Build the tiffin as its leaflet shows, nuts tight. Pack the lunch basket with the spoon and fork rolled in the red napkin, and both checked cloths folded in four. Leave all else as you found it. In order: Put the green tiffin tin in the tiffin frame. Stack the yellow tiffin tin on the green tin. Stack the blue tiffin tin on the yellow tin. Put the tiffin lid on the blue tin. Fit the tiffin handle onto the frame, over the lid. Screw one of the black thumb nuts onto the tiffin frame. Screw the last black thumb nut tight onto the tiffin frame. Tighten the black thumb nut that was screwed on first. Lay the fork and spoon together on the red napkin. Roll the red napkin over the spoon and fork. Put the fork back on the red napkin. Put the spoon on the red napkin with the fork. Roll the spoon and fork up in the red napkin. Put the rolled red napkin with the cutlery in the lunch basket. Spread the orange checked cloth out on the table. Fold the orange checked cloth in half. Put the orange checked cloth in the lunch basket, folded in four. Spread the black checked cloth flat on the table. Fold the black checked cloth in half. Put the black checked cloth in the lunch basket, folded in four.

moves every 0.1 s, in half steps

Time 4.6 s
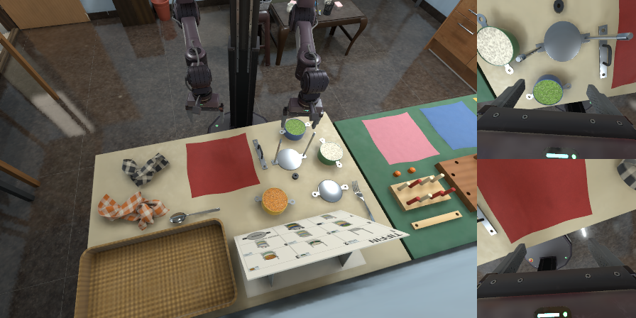C560 R469681393500600500400500505110e450624482 L560679385500600500400500505110e563624475

R499498503 L499498503
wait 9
Re508500489
hold
R492496506500502500500e509500491 L502498504500498500500
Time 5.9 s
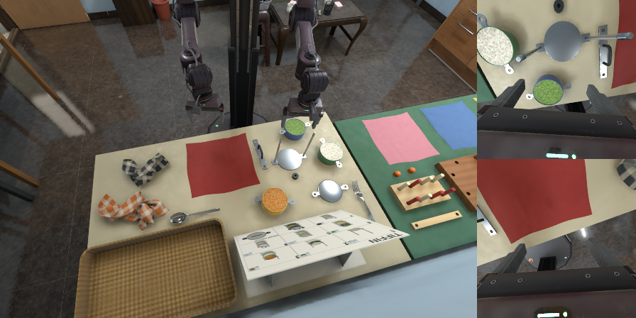C560 R469681393500600500400500505110e451624481 L560679385500600500400500505110e563624475

R468486520500510500500e511500513 L508492512500490500500e493500508
R443474535499516498500 L512486521500482500500
R434468542500518500500 L513484527500480500500
R432468543500520500500 L515484526498480501500
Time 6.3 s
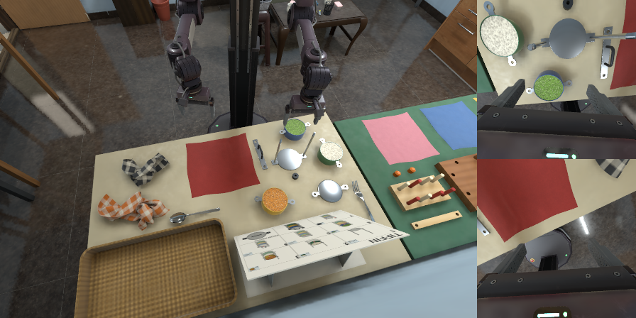C560 R459677399500600500401500515110e454624488 L562677388500600500400500494110e562624479

R433470540500520500500 L514486524500480500500
R432472538500520500500 L513486522500480500500
R432470538501520502500 L515488522500480500500
R433470540501518502500 L515486522500478500500
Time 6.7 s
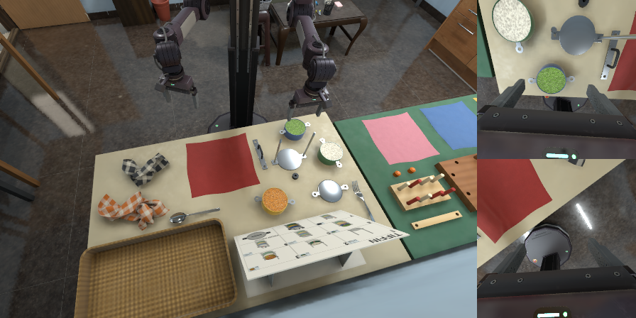C560 R444670408500600500405500531110e460622495 L565674393500600500402500478110e562624484

R447476533500514500500 L516486523500480500500
R475488517500508500500 L513486522500482500500
L507492514
L502498504500496500500
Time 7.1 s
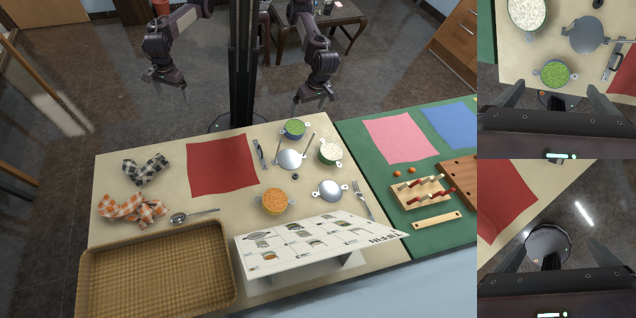C560 R437667412500600500407500537110e463621496 L568672397500600500406500466110e563623487

R500500500 L500500500
hold
hold
hold
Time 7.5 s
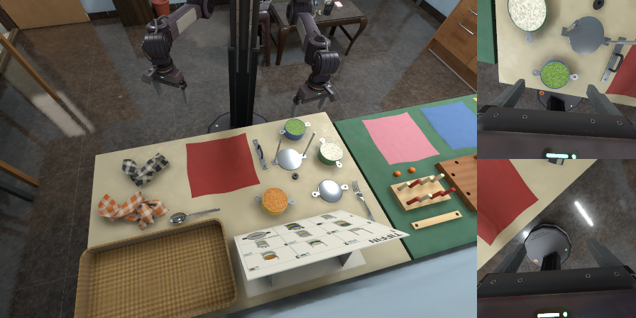C560 R437667412500600500407500537110e463622496 L568672397500600500406500465110e563623487

R500498504 L500498504
R500498504 L500496504
R500498504
hold
hold
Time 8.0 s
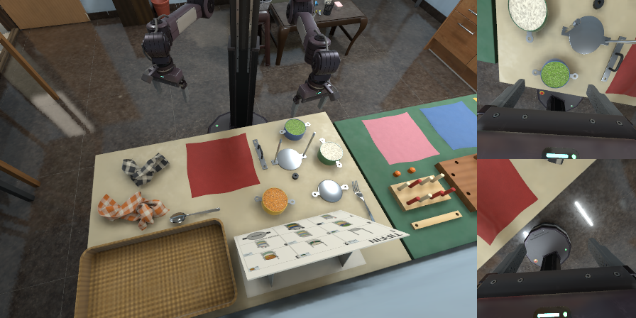C560 R437667412500600500407500537110e463621496 L568672397500600500406500465110e563623488

L502498504500498500500
L510490515499488498500
L519480529499476498500e497496521
L521476534500470500500e494496525
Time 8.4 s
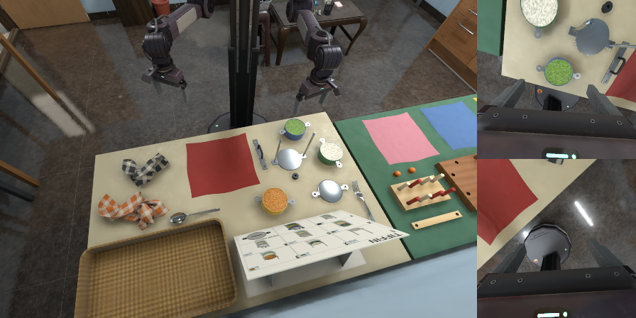C560 R437667412500600500407500537110e463621496 L571669401500600500411500454110e563623491

L520478532500470500500
L512488521500482500500
hold
L500498500
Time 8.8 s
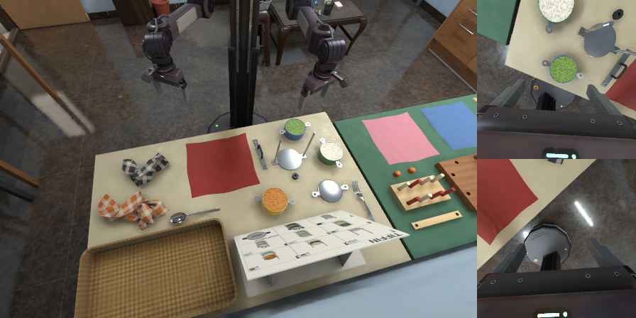C560 R437667412500600500407500537110e463621496 L573667405500600500417500444110e562622494

L500498500
hold
hold
B502500502
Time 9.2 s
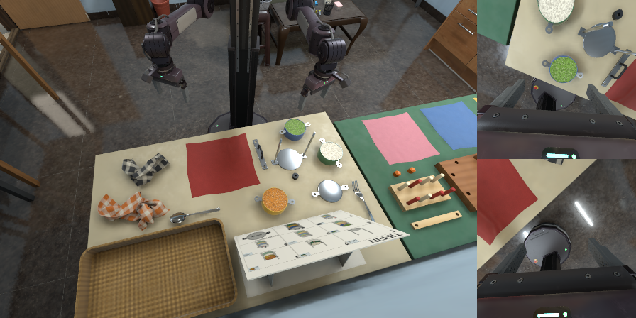C560 R437667412500600500407500537110e463621496 L573667404500600500417500445110e563622494

B509500507
B520499514
B530498521
B538499528
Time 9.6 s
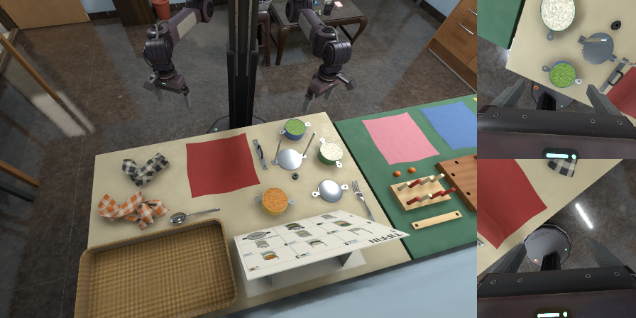C560 R440667400500600500405500532110e463622487 L577666399500600499420500441110e562622488

B544499532
B548499535
B550499537
B550499538
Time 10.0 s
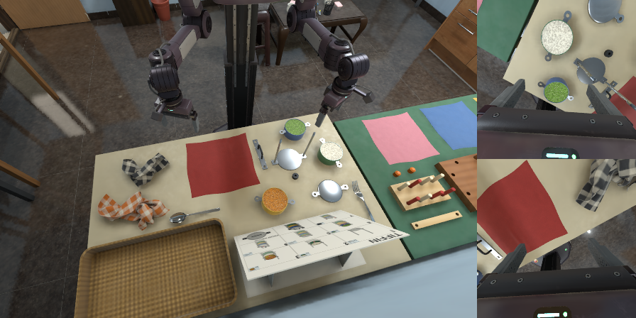C560 R450667370500600500402500522110e463622461 L586667384500600500427500432110e562622473

B548499536
B545499533
B539499528
B531499523
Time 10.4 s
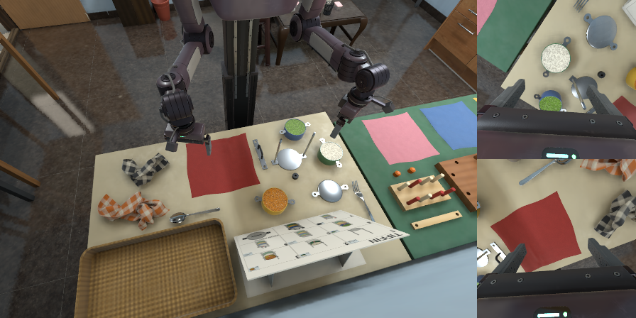C560 R462667346500600500401500512110e466621437 L596667373500600500434500425110e563622459

B521499516
B511499509
hold
hold
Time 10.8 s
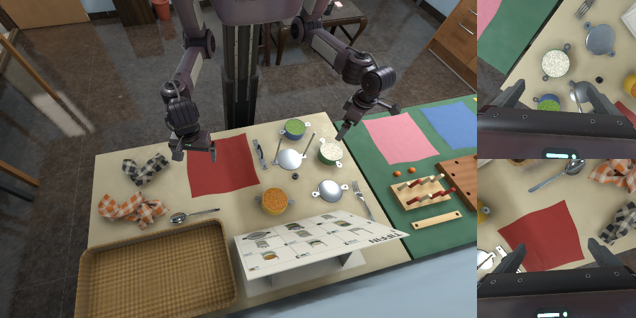C560 R465667342500600500400500510110e467621430 L598667372500600500435500424110e563622455

hold
hold
hold
hold
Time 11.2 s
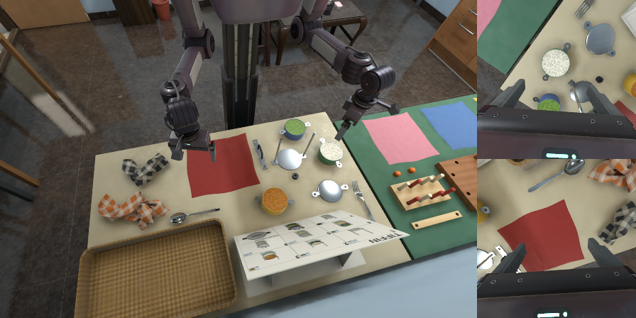C560 R465667341500600500400500510110e467622430 L598667372500600500435500424110e563622455

hold
hold
hold
hold
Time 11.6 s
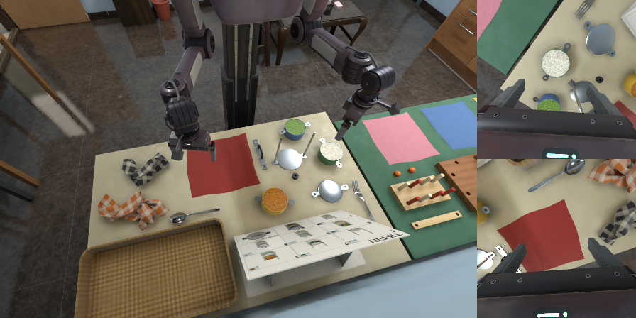C560 R465667342500600500400500510110e467621430 L598667372500600500435500424110e563622455

L499538503
L501578502
L500592504
L501590506
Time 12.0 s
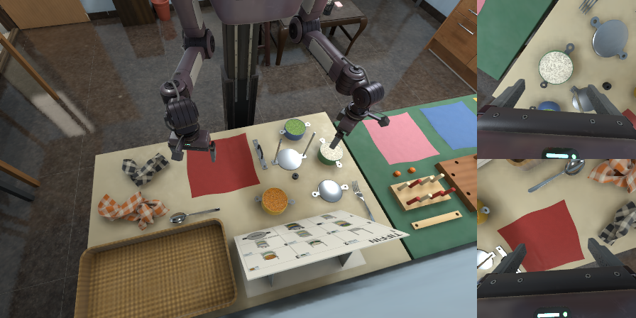C560 R465667341500600500400500510110e467621430 L598683372500600500435500424110e562622455

L501590506
L500582504498498501500
L500548504
L499514503500500500500
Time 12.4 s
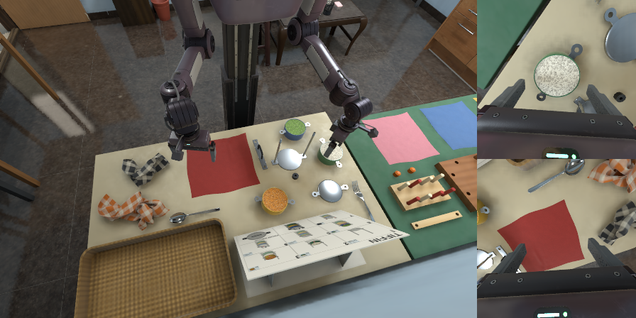C560 R465667341500600500400500510110e467621430 L599697373500600500436500423110e560622453

hold
L499498503
L499502503
L498522501
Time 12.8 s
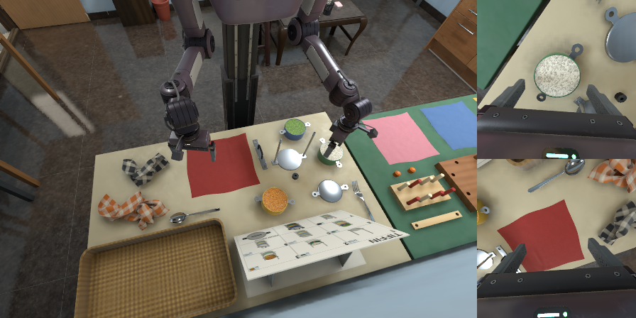C560 R465667341500600500400500510110e467621430 L599698373500600500436500423110e560622453

L500544500
L500552500
L500548500
L501530502
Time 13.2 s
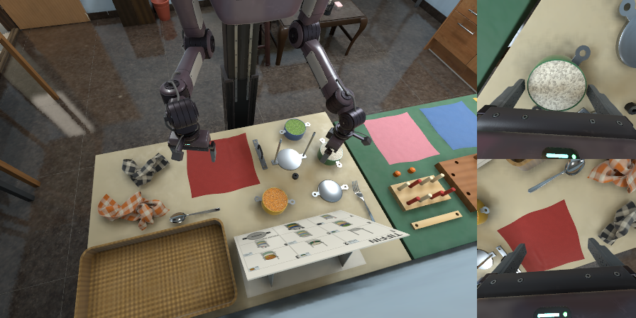C560 R465667341500600500400500510110e467621430 L599709373500600500436500423110e561623449

hold
hold
L498498501499500498460
L498498501500500500460
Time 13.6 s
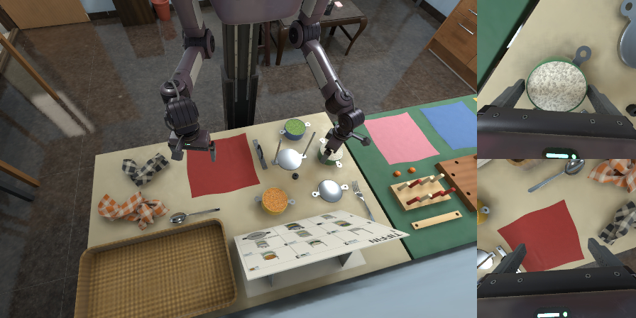C560 R465667341500600500400500510110e467621430 L598710373500600500436500423110e561623449

L499498503500500500460
hold
hold
L501500502500500500460
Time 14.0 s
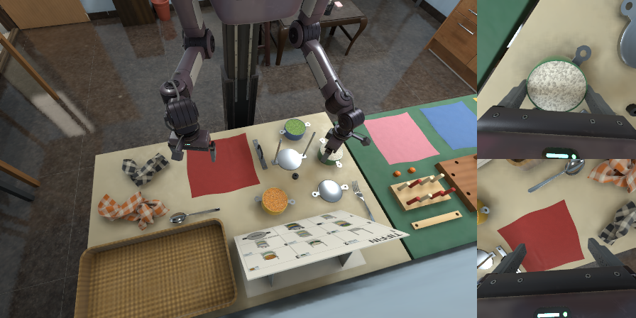C560 R465667341500600500400500510110e467621430 L598709373500600500436500423095e561623449

L501500502500500500490
L501500502500500500490
L501500502500500500490
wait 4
Le508500503
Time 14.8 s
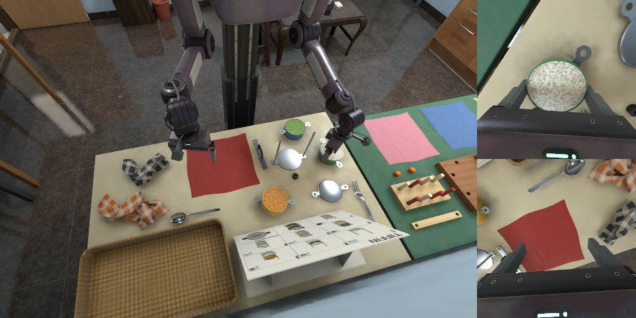C560 R465667341500600500400500510110e467621430 L599709373500600500436500423095e561623449

L498500501e521500507
Le529500510
Le531500509
Le533500508
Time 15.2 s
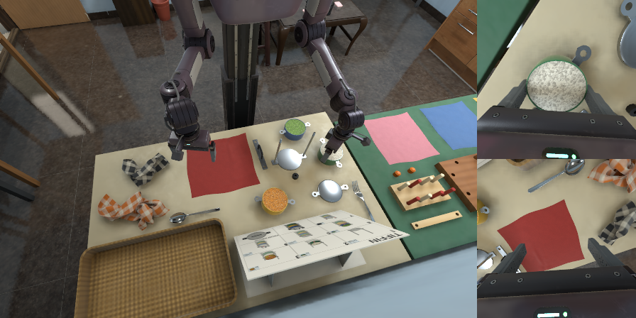C560 R465667341500600500400500510110e467621430 L598709373500600500436500423095e566623451

Le536500505
Le538498504
Le538496501
Le540496500
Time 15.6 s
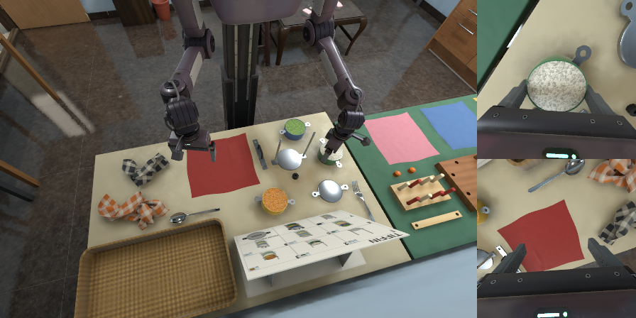C560 R465667341500600500400500510110e467621430 L598709373500600500436500423095e574622452

Le543496497
Le545494496
Le547492495
Le549490491
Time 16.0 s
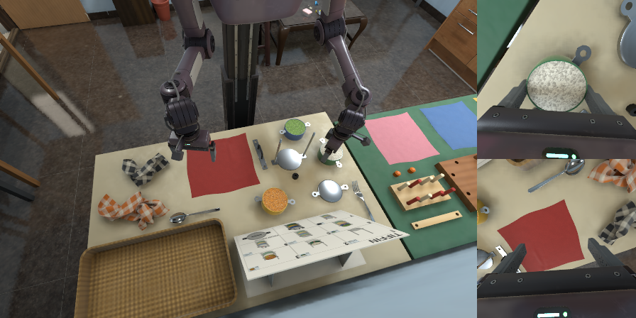C560 R465667341500600500400500510110e467621430 L598709373500600500436500423095e584621452

Le553488490
Le552486488
Le553484485
Le554480482
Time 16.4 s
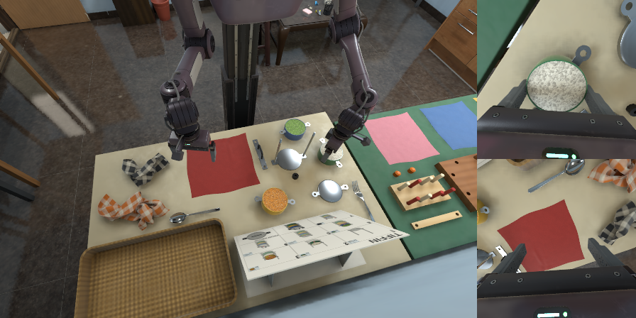C560 R465667341500600500400500510110e467621430 L599709373500600500436500423095e596618450

Le553478481
Le552476479
Le551476477
Le548474474
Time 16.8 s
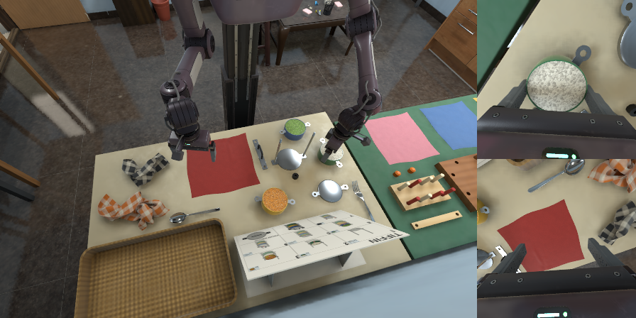C560 R465667342500600500400500510110e467622430 L599709373500600500436500423095e607612445

Le544472472
Le541470471
Le539470470
Le535470467
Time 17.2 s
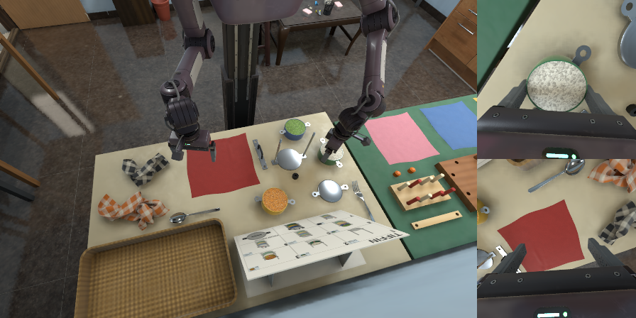C560 R465667341500600500400500510110e467621430 L599709373500600500436500423095e617606439

L499490503e530472474
L499470503e522478491
L497448499
L497438499
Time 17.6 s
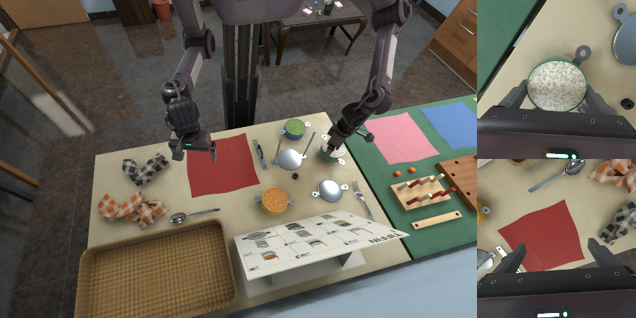C560 R465667341500600500400500510110e467621430 L599702373500600500436500423095e622601437

L498440501500506500500
L496444502500518500500
L496448500500528500500
L497448499500532500500e521474488
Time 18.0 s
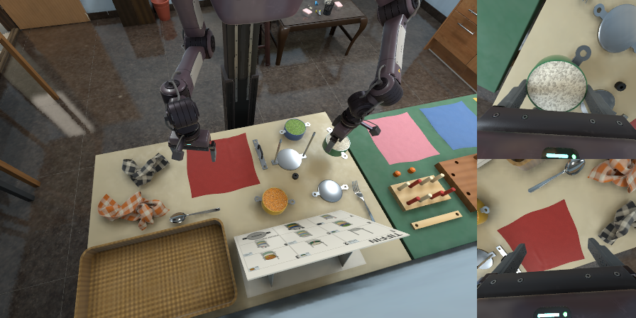C560 R465667341500600500400500510110e467621430 L598690373500600500425500434095e626596438

L497446499500532500500e522472487
L496446502500532500500
L496448504500532500500
L496448502499534498500
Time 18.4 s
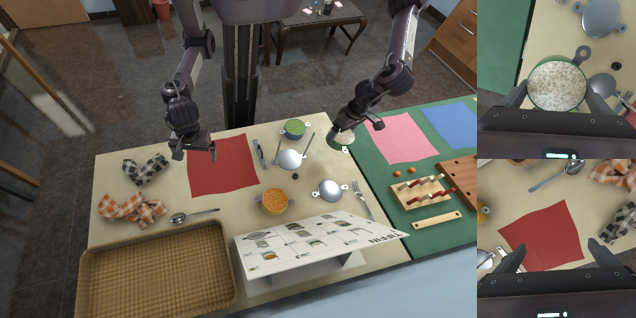C560 R465667341500600500400500510110e467622430 L598679373500600500411500455095e631590437

L496448502500532500500e515472486
L496446502500532500500e520462481
L496448500500532500500e518464482
L496448500500532500500e514468484
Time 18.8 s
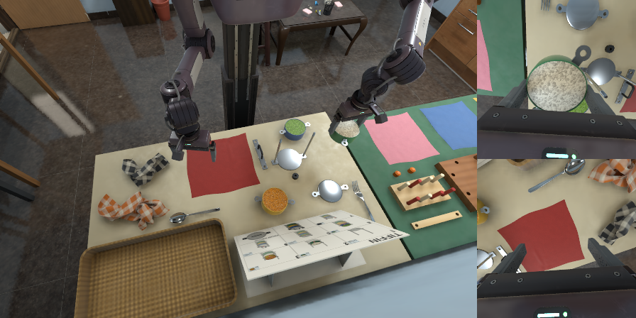C560 R465667341500600500400500510110e467621430 L598668373500600500402500479095e635583434

L498456501500526500500e512472488
L497476504500514500500e505486493
L497492504e500498496
Le498502496
hold
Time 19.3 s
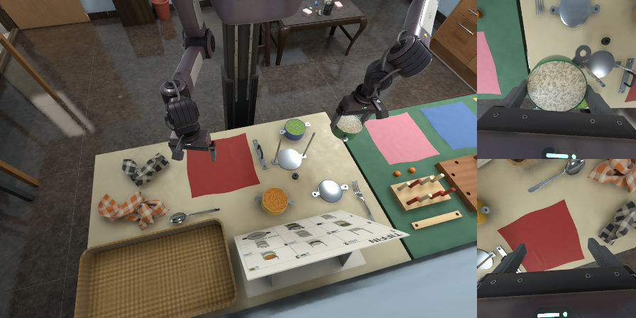C560 R465667341500600500400500510110e467621430 L598664373500600500401500488095e636579433

hold
hold
L496496500
hold
L496496500
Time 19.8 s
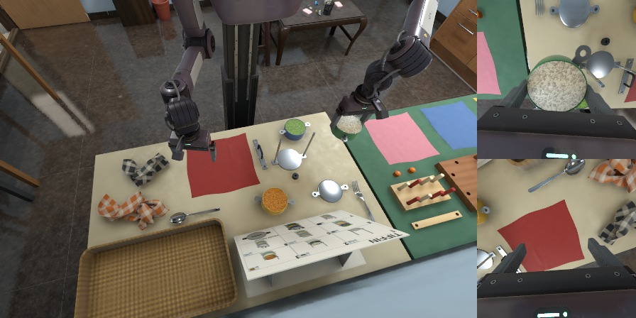C560 R465667341500600500400500510110e467621430 L598664373500600500401500488095e636579433

hold
hold
L475498499500514500500e497504481
L452498497500530500500e491508464
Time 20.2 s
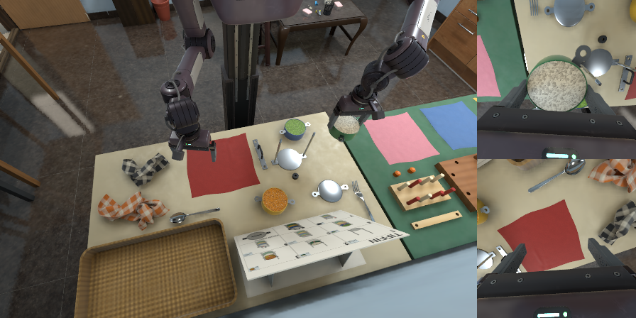C560 R465667342500600500400500510110e467622430 L594664372500600500400500496095e636580431

L442496495499536498500e490508458
L442496495499534498500e490506458
L443496497500534500500e487506455
L444496499500534500500e486504453
